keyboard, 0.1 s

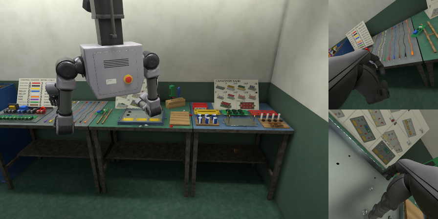R -130 766 1721, 20 98 8, 9 -10 99, 93, tips 15 -9 124, 26 103 125, 5 95 126, -14 87 124, -34 76 111. L -756 592 1377, 0 100 0, 44 0 -90, 6, tips 16 -31 108, 22 -61 109, 5 -43 74, -11 -40 66, -27 -38 60. Base. Camera 1599, 0 40 92, 100 1 0

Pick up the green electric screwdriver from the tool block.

R> z3 middle 0 3 0 ring 0 3 -1 little 0 1 -1 L> x1
